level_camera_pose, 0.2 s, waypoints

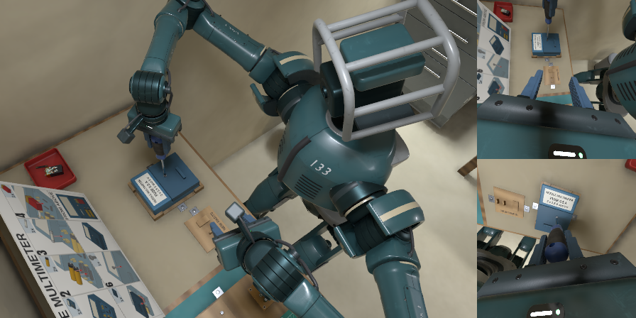R -125 754 489, 1 100 -1, -93 1 36, 33. L 47 674 261, -30 71 64, 91 0 42, 52. Base. Camera 970, 8 85 52, 100 -10 0
R469688372501600499407501536033 L512668315470571564591500542052 B500500500

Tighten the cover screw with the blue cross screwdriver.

R469688372501600499401501486000
